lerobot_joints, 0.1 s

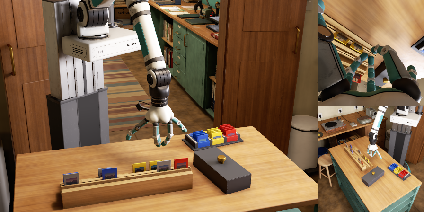R joints 13 53 96 0 30 -57, 602 -129 111, 3 0 -100, 72 69 2, 152, tips 0 -119 127, 13 -4 147, 69 95 129, -9 13 147, -15 -5 147. Torso joints 860. Base. Camera 1633 -1193 858, -65 66 -38, 72 70 0
{"j1.pos": 13.5, "j2.pos": 52.9, "j3.pos": 95.7, "j4.pos": 0.2, "j5.pos": 29.7, "j6.pos": -57.2, "grip.pos": 96, "thumb_x.pos": 0.0, "thumb_y.pos": -118.7, "thumb_z.pos": 127.0, "index_x.pos": 13.2, "index_y.pos": -4.2, "index_z.pos": 146.7, "middle_x.pos": 69.0, "middle_y.pos": 94.6, "middle_z.pos": 129.4, "ring_x.pos": -9.1, "ring_y.pos": 13.1, "ring_z.pos": 147.2, "little_x.pos": -15.5, "little_y.pos": -5.3, "little_z.pos": 146.6, "t1.pos": 859.8, "forward.pos": 0.0, "left.pos": 0.0, "turn_left.pos": 0.0}

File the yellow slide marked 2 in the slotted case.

{"j1.pos": 19.6, "j2.pos": 55.1, "j3.pos": 91.3, "j4.pos": 0.4, "j5.pos": 33.0, "j6.pos": -62.4, "grip.pos": 96, "thumb_x.pos": 0.0, "thumb_y.pos": -118.9, "thumb_z.pos": 126.8, "index_x.pos": 13.0, "index_y.pos": -4.2, "index_z.pos": 146.7, "middle_x.pos": 69.2, "middle_y.pos": 94.8, "middle_z.pos": 129.1, "ring_x.pos": -9.2, "ring_y.pos": 13.2, "ring_z.pos": 147.2, "little_x.pos": -15.6, "little_y.pos": -5.3, "little_z.pos": 146.5, "t1.pos": 859.7, "forward.pos": 0.0, "left.pos": 0.0, "turn_left.pos": 0.0}
